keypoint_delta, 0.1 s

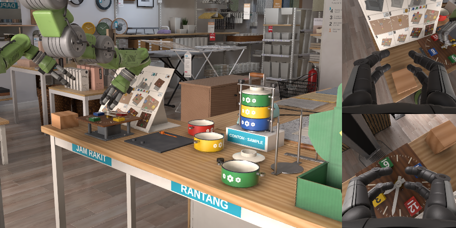R -278 342 1672, -60 79 -14, -23 0 97, 23, tips 18 -20 130, 18 20 131, -18 19 131, -18 -20 131. L -462 255 1851, 72 64 26, 34 0 -94, 40, tips 18 28 146, 18 -28 146, -18 -28 146, -18 28 146. Base. Camera 462, 0 22 98, 100 0 0

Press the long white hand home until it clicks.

R502500484484500540505499533t500501500i500500500m500500500r500500500 L500500500501500496498500505t500500500i500500500m500500500r500500500 B500500500
